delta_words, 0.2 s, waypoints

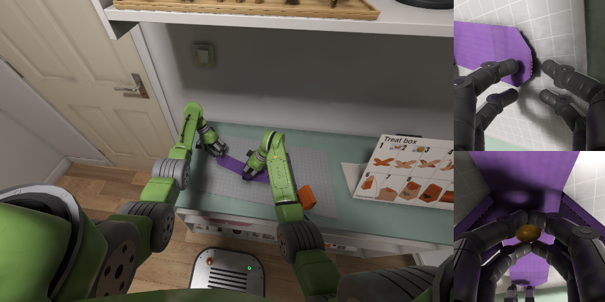R 106 699 399, -23 97 12, -45 0 -89, 0, tips 19 -8 146, 18 6 146, -18 8 145, -18 -5 145. L -43 703 498, 40 89 -21, -79 45 41, 23, tips 19 20 146, 18 -19 147, -18 -20 146, -18 19 147. Base. Camera 1531, 0 81 59, 100 0 0

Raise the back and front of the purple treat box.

R down 2 near 1 tipaway 0t500502499i500497498m500498500r500502500 L right 7 near 3 tipaway 0 open 1t500500500i500500500m500500500r500500500 B500500500
